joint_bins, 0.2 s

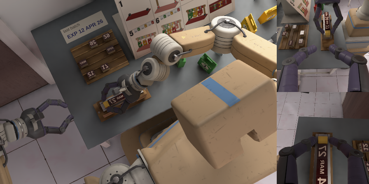R joints 64 -11 -71 88 -61 -28 165, 284 215 98, 2 72 -70, 100 -2 0, 25, tips 0 -21 146, 0 20 147. L joints 74 85 -66 102 -74 51 116, 305 342 181, -1 -82 -57, -100 1 0, 24, tips 0 21 146, 0 -20 146. Torso joints 419. Base. Camera 64 221 1377, 16 -9 -98, -46 -89 0

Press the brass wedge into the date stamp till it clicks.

135 122 132 125 117 129 138 49 128 128 128 128 128 128 128 128 128 128 128 128 128 49 128 128 128 128 128 128 128 128 128 128
